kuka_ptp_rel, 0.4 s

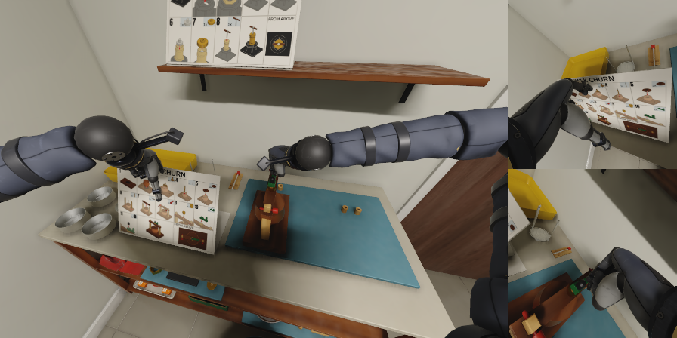R joints 121 46 -121 123 51 -56 84, 550 -145 286, 23 3 -97, 96 15 23, 0, tips 22 45 81, 17 50 125, 6 43 76, -10 40 68, -22 38 62. L joints 98 51 -83 119 64 -94 81, 521 200 316, 0 0 -100, -96 -26 0, 96, tips 15 13 123, 24 -106 124, 6 -106 125, -10 -40 66, -21 -39 59. Torso joints 704. Base. Camera 135 -13 647, 77 -12 -63, -15 -99 0

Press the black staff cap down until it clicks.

R: PTP_REL {A1 -1.46, A2 -0.25, A3 -0.10, A4 -0.01, A5 -1.86, A6 -0.04, A7 1.09}
R: SET_thumb({thumb_x -0.5, thumb_y -0.3, thumb_z -1.0})
R: SET_little({little_x -0.5, little_y 0.1, little_z -1.6})
